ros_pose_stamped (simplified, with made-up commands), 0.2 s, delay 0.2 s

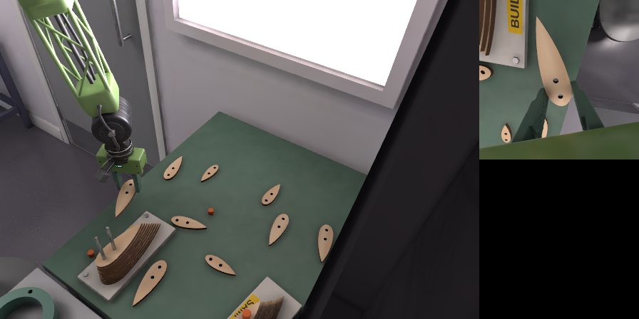R 619 58 46, 0 0 -100, -97 23 0, 41. Camera 816 -636 827, 11 71 -70, 99 -11 4
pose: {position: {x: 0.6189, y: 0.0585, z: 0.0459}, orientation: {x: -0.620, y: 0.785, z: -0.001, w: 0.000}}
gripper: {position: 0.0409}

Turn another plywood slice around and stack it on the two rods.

pose: {position: {x: 0.5867, y: 0.0265, z: 0.0859}, orientation: {x: -0.798, y: 0.602, z: 0.001, w: -0.002}}
gripper: {position: 0.0382}
